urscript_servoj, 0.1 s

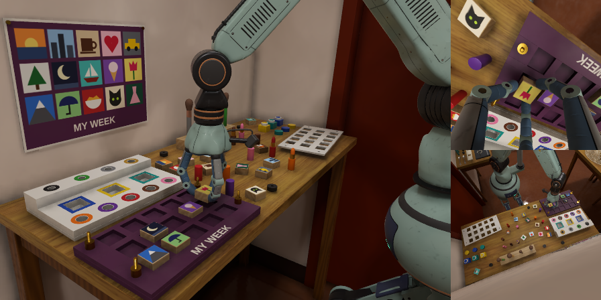R joints -27 26 104 -8 40 -48, 415 220 50, 1 0 -100, 16 99 0, 36, tips 0 -23 146, 24 14 147, -23 14 147. Torso joints 192. Base. Camera 116 808 370, 38 -86 -33, -91 -42 4
servoj([-0.4695, 0.4541, 1.8157, -0.1378, 0.7026, -0.8430])
rq_move(190)
set_thumb([0.000, -0.023, 0.146])
set_index([0.024, 0.014, 0.147])
set_middle([-0.023, 0.014, 0.147])
set_torso([0.192])
set_base([0.000, 0.000, 0.0000])

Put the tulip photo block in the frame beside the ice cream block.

servoj([-0.4692, 0.4586, 1.8226, -0.1393, 0.6909, -0.8416])
rq_move(217)
set_thumb([0.000, -0.022, 0.146])
set_index([0.015, 0.011, 0.144])
set_middle([-0.014, 0.012, 0.144])
